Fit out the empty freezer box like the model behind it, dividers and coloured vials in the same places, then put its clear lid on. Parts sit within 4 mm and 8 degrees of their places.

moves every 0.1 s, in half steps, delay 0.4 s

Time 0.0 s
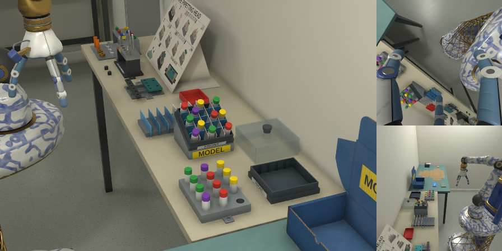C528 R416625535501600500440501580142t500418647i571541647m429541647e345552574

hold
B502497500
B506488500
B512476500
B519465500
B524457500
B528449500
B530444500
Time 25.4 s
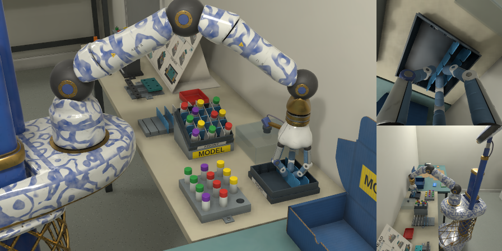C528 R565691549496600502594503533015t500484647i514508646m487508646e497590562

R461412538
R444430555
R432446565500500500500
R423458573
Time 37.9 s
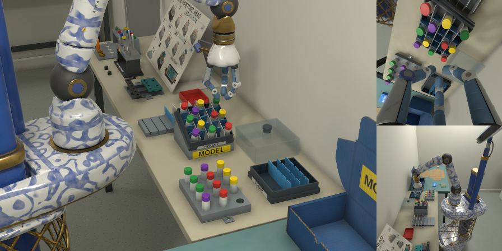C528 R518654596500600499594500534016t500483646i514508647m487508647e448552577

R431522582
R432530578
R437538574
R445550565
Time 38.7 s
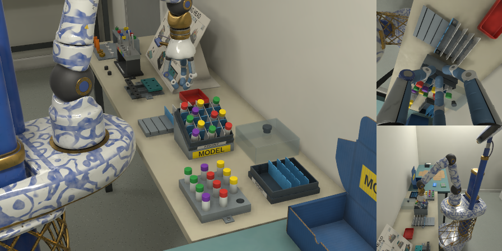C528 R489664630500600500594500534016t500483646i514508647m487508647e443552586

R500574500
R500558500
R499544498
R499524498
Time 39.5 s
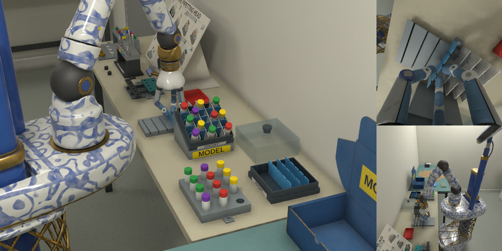C528 R483692636500600500594500535016t500483646i514508647m487508647e454562601

hold
Rt500505500i495497500m504497500
Rt500505500i495497500m504497500
Rt500504500i495497500m504497500
Rt500499500i495497499m505497500
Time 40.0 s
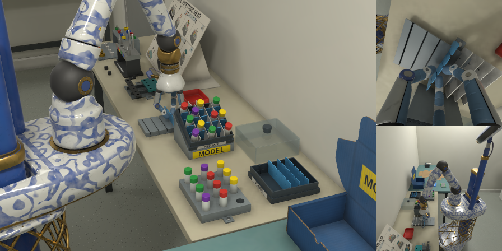C528 R483692636500600500594500535012t500486646i512507647m488507647e454562601

Rt500504498i494497496m505497497
Rt500511494i488493491m512493491
Rt500516491i481489486m518490486
Rt500516491i481489486m519490486
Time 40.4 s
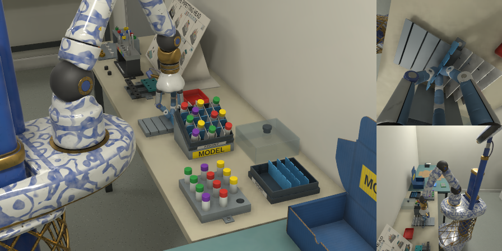C528 R483692636500600500594500535003t500489647i508505648m492505647e454562601

R500486500
R500464500
R500442500
R500428500
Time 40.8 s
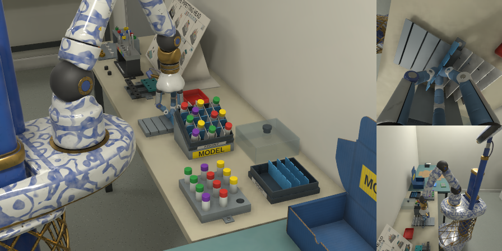C528 R483692636500600500594500535000t500491646i505503646m494503646e454562601

R502416499
R505404496
R513402484
R526408465498502501500
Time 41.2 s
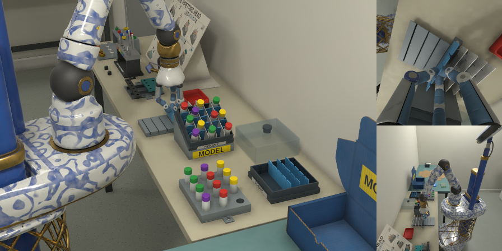C528 R484681636501600500594499535000t500491646i505504646m494504646e449557595

R540420448
R551434436
R557444425
R561452420
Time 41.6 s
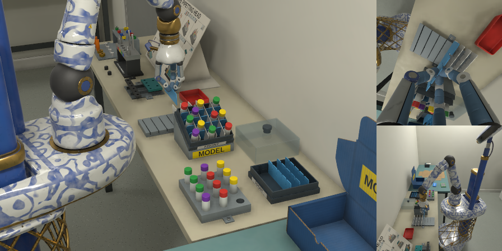C528 R485663634501600501594499535000t500491646i505504646m494504646e440551584

R565460416
R567470415
R568478413
R567484412
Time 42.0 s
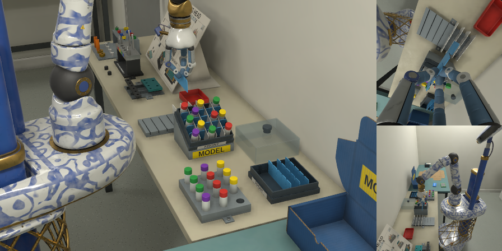C528 R496650620500600500594500534000t500491646i505504646m494504646e438549576

R565490413
R565496413500502500500
R569502411
R569506411
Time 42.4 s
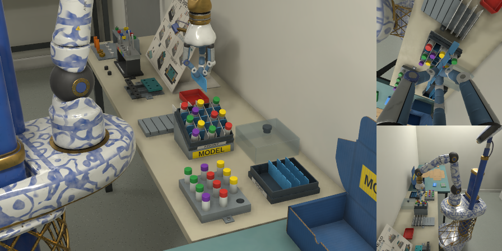C528 R512643599500600500594500534000t500491646i505504646m494504646e441550574

R567512412
R566518410
R564524415
R565532416
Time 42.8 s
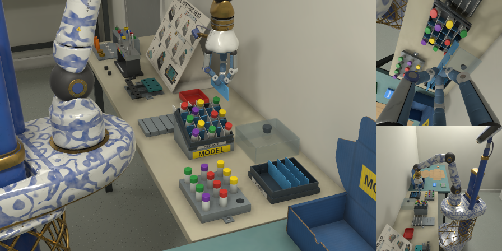C528 R524643583499600501594500534000t500491646i505504646m494504646e450552573

R562540419
R558546423
R551556433
R543570445
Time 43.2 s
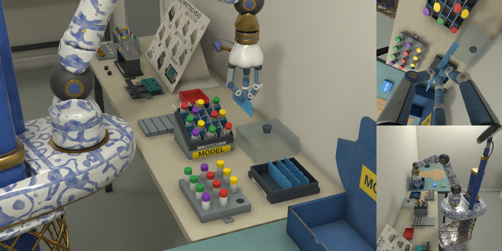C528 R538647564499600501594500534000t500491646i505504646m494504646e464558571

R531580463
R516586481
R503580495
R498566501
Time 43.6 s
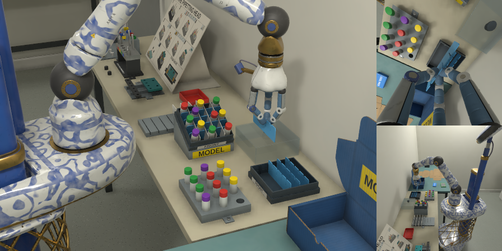C528 R551660547499600501594500534000t500491646i505504646m494504646e478567567

R500542503
R500518503
R500504500
hold
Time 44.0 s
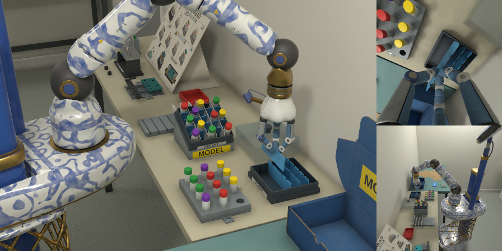C528 R553675544500600500594500534000t500491646i505504646m494504646e485574565

hold
R500512503500500503500
R500524503498500504500
R501528502498500504500
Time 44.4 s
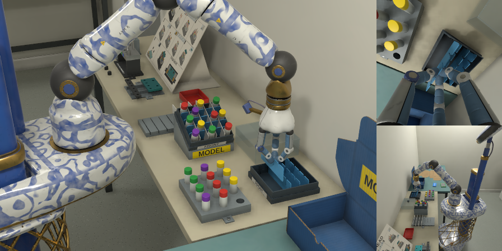C528 R553679545500600500594500534000t500491646i505504646m494504646e486575565

R500526500500500503500
R500528500
R500532500
R500534500
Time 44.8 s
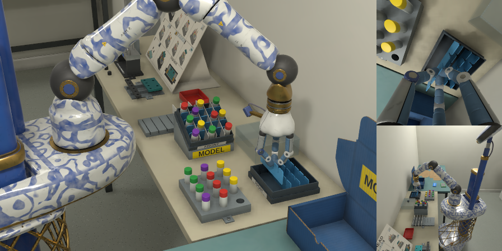C528 R553683545498600499594502534000t500491646i505504646m494504646e488577565

R499532498
R500520500
hold
hold
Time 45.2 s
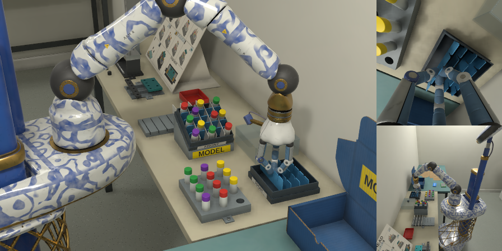C528 R553690545497600500594503534000t500491646i505504646m494504646e491581565

hold
Rt500511494i486491490m514492490
Rt500504498i495497497m505497497
Rt500499500i501500500m499500500
Rt500499500i501501500m499501500
